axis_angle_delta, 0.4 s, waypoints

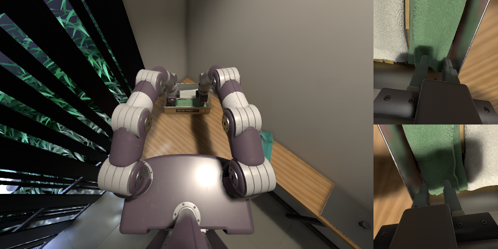R 569 -101 882, 1 0 -100, 100 -1 1, 30. L 566 90 882, 1 0 -100, -100 0 -1, 29. Base. Head 0 63. Camera 8 0 1662, 45 0 -89, 0 -100 0

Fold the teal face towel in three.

right position: -1.1 0.0 6.0; rotation: 0.06 1.00 0.04 0.3; gripper: 4.8
left position: -1.1 0.0 6.0; rotation: -0.34 -0.94 0.06 0.1; gripper: 4.8
base: 0.0 0.0 0.0
